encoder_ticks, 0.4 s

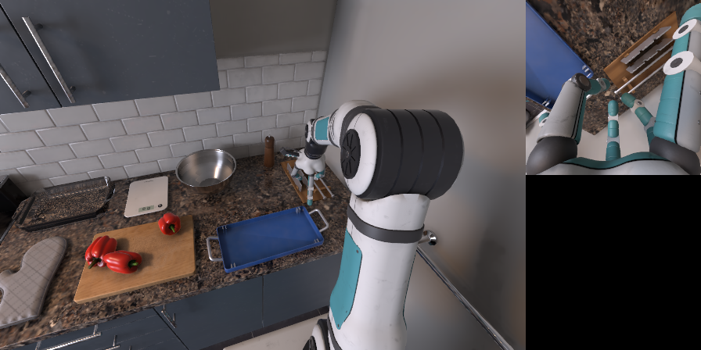R joints 18 15 107 1 39 69, 606 -175 1098, 31 -9 -95, 2 -99 11, 28, tips 0 -22 147, 111 -36 131, 13 17 146, -13 17 146, -111 -36 131. Torso joints 723. Base. Head -16 41. Camera 21 163 1678, 72 -21 -66, -28 -96 0
2252,2224,3266,2054,2490,2837,28,0,-22,147,111,-36,131,13,17,146,-13,17,146,-111,-36,131,723,0,0,2048,1866,2519

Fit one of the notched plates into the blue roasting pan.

2216,2429,2961,1972,2685,2924,28,0,-22,146,113,-36,129,13,18,146,-13,18,146,-113,-36,129,723,0,0,2048,1867,2519
